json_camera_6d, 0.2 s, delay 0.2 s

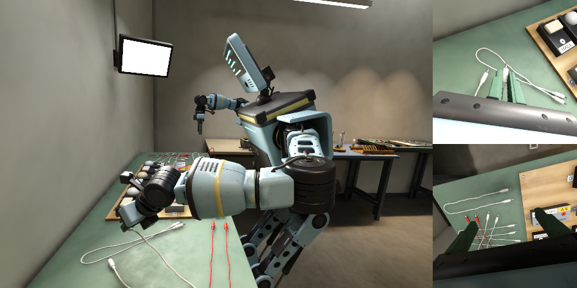R -114 -87 1444, -5 98 21, 14 22 -97, 110. L -243 224 584, -60 62 51, 55 -14 82, 11. Base. Camera 443, 5 -98 -21
{"right": {"position": [-0.114, -0.087, 1.444], "rotation": [0.989, 0.019, 0.150, 0.142, 0.215, -0.966], "gripper": 0.110}, "left": {"position": [-0.243, 0.224, 0.584], "rotation": [-0.580, -0.774, 0.254, 0.551, -0.143, 0.822], "gripper": 0.011}, "base": [0.000, 0.000, 0.000]}

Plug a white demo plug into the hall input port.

{"right": {"position": [-0.114, -0.087, 1.444], "rotation": [0.989, 0.019, 0.150, 0.142, 0.215, -0.966], "gripper": 0.110}, "left": {"position": [-0.240, 0.185, 0.609], "rotation": [-0.422, -0.672, 0.609, 0.854, -0.068, 0.516], "gripper": 0.000}, "base": [0.000, 0.000, 0.000]}
